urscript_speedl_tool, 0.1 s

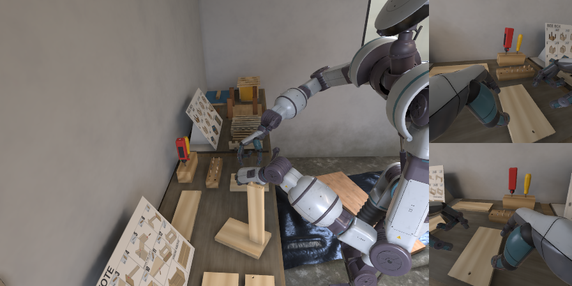R 105 794 1175, -6 82 -57, -99 1 12, 39, tips 22 18 153, 21 98 155, 9 55 93. L 84 795 1022, 6 82 57, 99 2 -13, 39, tips 21 -18 153, 21 -98 154, 8 -54 93. Base. Camera 1704, -5 49 87, 100 9 0

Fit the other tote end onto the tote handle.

speedl(in_tool([-0.056, 0.011, 0.064, 0.00, 0.00, 0.00]), a=5) # right
rq_move(172) # right
set_thumb([0.000, 0.000, 0.000]) # right
set_index([0.000, 0.000, 0.000]) # right
set_middle([0.000, 0.000, 0.000]) # right
speedl(in_tool([-0.049, -0.002, 0.062, -0.03, 0.00, -0.07]), a=5) # left
rq_move(173) # left
set_thumb([0.000, 0.000, 0.000]) # left
set_index([0.000, 0.000, 0.000]) # left
set_middle([0.000, 0.000, 0.000]) # left
set_base([0.000, 0.000, 0.00])
